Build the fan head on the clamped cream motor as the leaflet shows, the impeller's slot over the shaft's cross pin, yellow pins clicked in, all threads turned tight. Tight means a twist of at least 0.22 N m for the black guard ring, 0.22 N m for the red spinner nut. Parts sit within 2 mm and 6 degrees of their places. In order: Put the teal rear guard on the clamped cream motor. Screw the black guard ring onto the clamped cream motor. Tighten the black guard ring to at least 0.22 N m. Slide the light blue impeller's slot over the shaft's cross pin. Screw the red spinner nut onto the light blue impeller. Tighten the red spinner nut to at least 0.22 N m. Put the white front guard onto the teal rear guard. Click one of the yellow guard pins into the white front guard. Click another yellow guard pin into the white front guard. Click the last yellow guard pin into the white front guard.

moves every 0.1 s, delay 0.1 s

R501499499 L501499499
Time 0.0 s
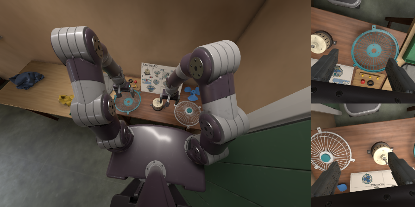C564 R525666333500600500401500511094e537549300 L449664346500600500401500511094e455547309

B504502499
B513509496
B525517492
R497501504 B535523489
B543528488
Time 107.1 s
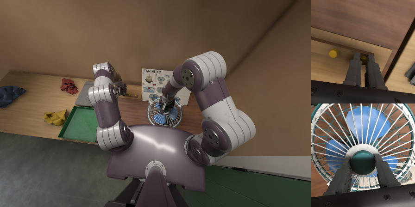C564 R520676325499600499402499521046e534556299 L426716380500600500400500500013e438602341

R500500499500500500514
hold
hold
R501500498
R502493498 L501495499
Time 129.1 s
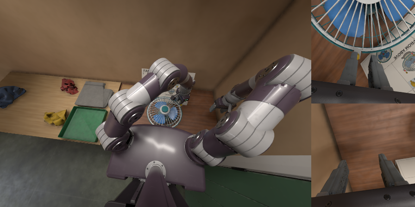C564 R604667319500600500401500511060e580551291 L542677344500600501462499593024e506569311

L449499514500505501500
L449500514500505500500
L448500514500504500500
L448501513500504501503
L448502513500504501500
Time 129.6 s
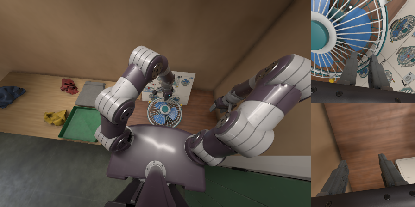C564 R604667319500600500401500510060e580551291 L514677351501600500470500596027e491563316

L448504513500504501500
L448505513500504501500
L448507513500505501500
L448509512501505501500
L449510511501504501500
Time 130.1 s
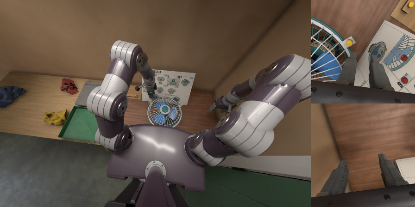C564 R604667319500600500401500511060e580551291 L483681358500600500479500598027e475563323

L449511511501504501500
L450514512501504501500
L452518515500505501500
L457522519500505501503
L466529525501505501500
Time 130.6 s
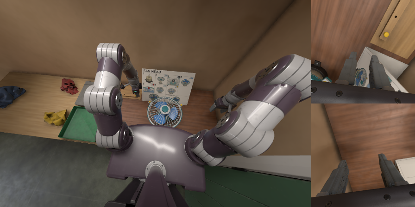C564 R605667319500600500401500511060e581551291 L460690365500600499487501599027e460572331

L476533528501505500500
L486532527501504500500
L494526522501503501500
L498514512
hold
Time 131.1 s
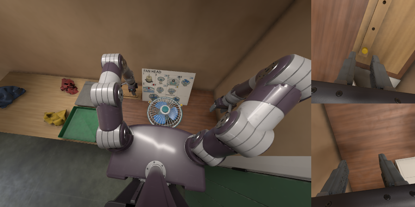C565 R605667319500600500401500511060e581551290 L452705377500600499494501600030e455588339

L500500500
hold
hold
L500499502 B499500500
L500499504 B496500500
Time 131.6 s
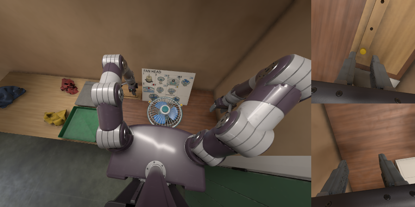C565 R605667319500600500401500511060e581551290 L452705378500600500494500600030e455589339

L500499506 B493500500
L501499508 B490500500
L502499510 B488500500
L502499512 B487500500
L501499513 B486500500
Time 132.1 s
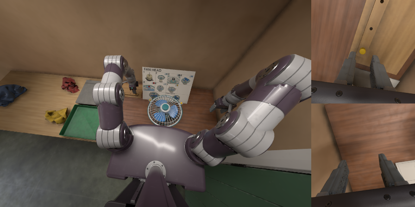C564 R605667319500600500401500511060e581551291 L453705383500600500494500600030e456592341

L501500513 B486500500
L502499512 B487500500
L502499512 B488500500
L501499510 B489500500
L500500507 B492500500
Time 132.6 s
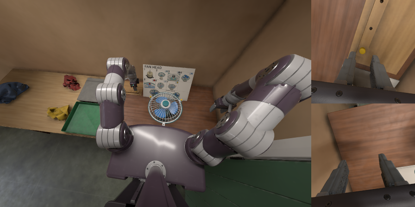C564 R605667319500600500401500511060e581551291 L454705390500600499494501600030e456596343

L500499505 B495500500
B497500500
hold
hold
L500507498
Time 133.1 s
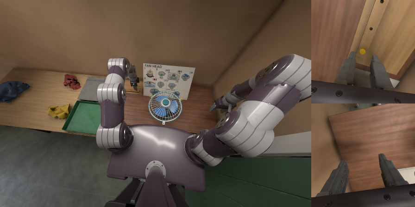C564 R605667319500600500401500511060e581551291 L454705392500600500494500600030e456597343

L500515498
L500517499
L500516499
L500515499
L499512499
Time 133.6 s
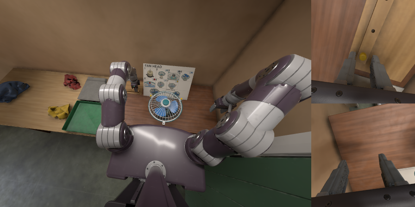C564 R605667319500600500401500511060e581551290 L454714391500600499494501600030e456605344

L499506499
L500501499
hold
L500499499501500500470
hold
L499499499500500500500
